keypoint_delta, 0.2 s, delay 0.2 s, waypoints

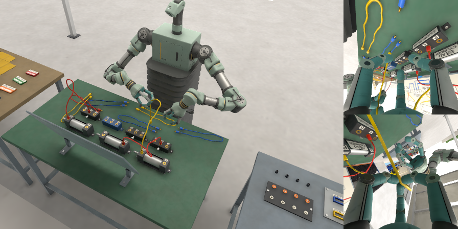R -69 980 1052, 77 34 -53, 53 -81 24, 8, tips 0 -12 132, 10 4 132, -11 5 133. L 44 1072 1013, -49 87 7, 53 37 -77, 40, tips 0 28 147, 24 -14 147, -24 -14 147. Base. Camera 1234, 4 71 70, 100 -6 0

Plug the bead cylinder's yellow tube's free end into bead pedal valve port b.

R515529494509493509500505507t500503498i495498497m506498496 L475542551497501528461470472t500500500i501500500m500499500 B500501500
